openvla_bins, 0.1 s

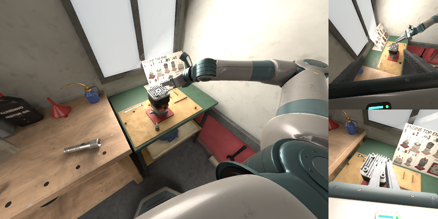R 7 -151 629, -59 0 80, 68 -54 50, 14. L -363 -173 152, 45 -17 88, 85 40 -36, 128. Base. Head -24 47. Camera 644, 0 -68 -73

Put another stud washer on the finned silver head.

128 128 128 128 129 128 24 128 128 128 128 128 128 255 128 128 128 128 128
